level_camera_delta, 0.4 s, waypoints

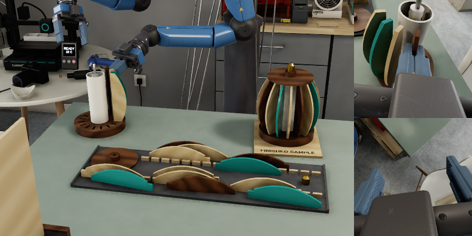R -379 521 1728, 14 85 -51, -66 -31 -69, 94. L -226 578 1527, -55 34 -76, -81 0 58, 5. Base. Camera 1593, -1 43 90, 100 2 0

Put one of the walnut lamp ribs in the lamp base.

R500500500 L509500493499522499495 B500500500
